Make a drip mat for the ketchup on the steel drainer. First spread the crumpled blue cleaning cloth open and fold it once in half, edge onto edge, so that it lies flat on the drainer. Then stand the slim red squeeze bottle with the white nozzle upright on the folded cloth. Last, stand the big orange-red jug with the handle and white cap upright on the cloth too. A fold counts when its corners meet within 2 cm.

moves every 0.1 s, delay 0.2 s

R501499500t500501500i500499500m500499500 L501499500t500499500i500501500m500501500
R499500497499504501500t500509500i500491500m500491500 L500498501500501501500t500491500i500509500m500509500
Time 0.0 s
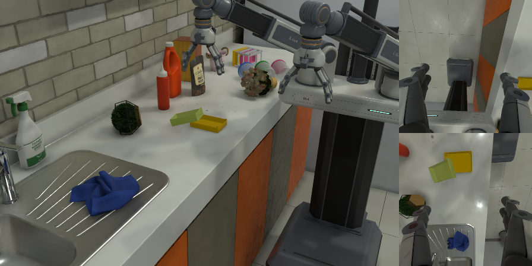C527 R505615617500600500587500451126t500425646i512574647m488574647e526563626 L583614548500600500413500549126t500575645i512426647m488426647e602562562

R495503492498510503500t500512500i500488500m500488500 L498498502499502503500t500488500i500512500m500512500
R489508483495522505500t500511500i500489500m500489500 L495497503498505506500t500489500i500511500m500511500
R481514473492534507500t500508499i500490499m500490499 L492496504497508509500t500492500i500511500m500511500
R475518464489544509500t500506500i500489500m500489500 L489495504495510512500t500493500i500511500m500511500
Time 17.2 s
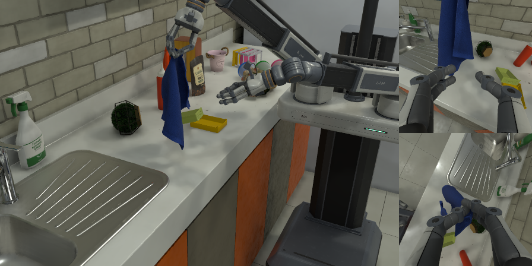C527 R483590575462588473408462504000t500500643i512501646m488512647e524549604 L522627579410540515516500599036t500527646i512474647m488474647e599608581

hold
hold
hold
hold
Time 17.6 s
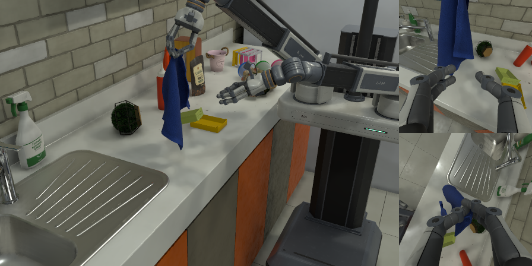C527 R483590575462588473408462504000t500500643i512501646m488512647e524549604 L522627579410540515516500599036t500527646i512474647m488474647e599608581

hold
hold
hold
hold
hold
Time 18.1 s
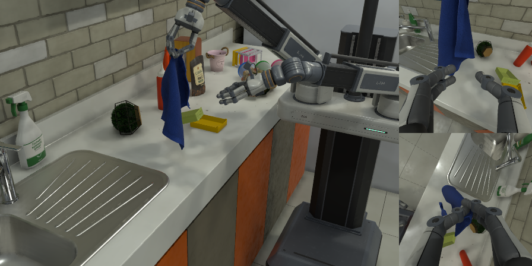C527 R483590575462588473408462504000t500500643i512501646m488512647e524549604 L522627579410540515516500599036t500527646i512474647m488474647e599608581

hold
hold
hold
R502499501501498500500
R502499501503495501500
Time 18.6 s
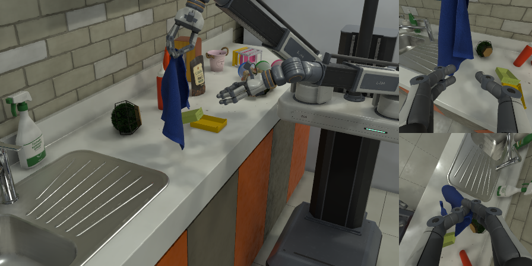C527 R483590575462588473408462504000t500500643i512501646m488512647e524549604 L522627579410540515516500599036t500527646i512474647m488474647e599608581

R502498500504491503500
R502497500506487504500
R502497500508482506500
R502497501509479507500
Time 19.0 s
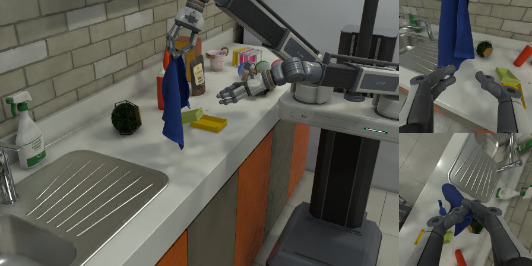C527 R483590575462589473409460495000t500500643i512501646m488512647e524549603 L522627579410540515516500599036t500527646i512474647m488474647e599608581

R502498501510478507500
R502498501510477507500
R502498500511477507500
R503497500510478506500
